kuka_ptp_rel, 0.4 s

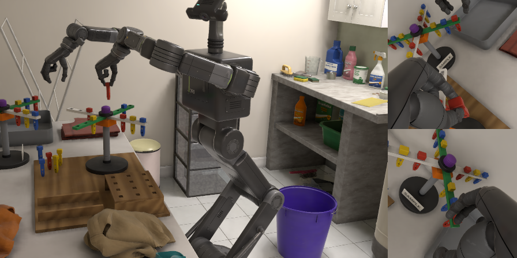R joints 131 68 -121 89 92 -62 20, 528 -435 1124, 0 0 -100, 100 0 0, 44, tips 15 18 124, 24 76 126, 6 76 125, -10 40 66, -22 39 60. L joints 111 -2 -86 90 84 -66 65, 379 -212 1141, -14 -14 -98, -81 59 3, 3, tips 15 -34 124, 16 -59 126, 7 -45 63, -11 -43 56, -22 -42 51. Torso joints 318. Base. Camera 1043 1523 1542, -51 -81 -30, -85 52 4

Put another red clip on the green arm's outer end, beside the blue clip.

R: PTP_REL {A1 -0.05, A2 -0.07, A3 0.01, A4 -0.13, A5 0.07, A6 0.02, A7 -0.07}
R: GRIP(44.2)
L: PTP_REL {A1 -2.54, A2 1.33, A3 1.10, A4 11.00, A5 1.98, A6 7.10, A7 -5.50}
L: GRIP(0.0)
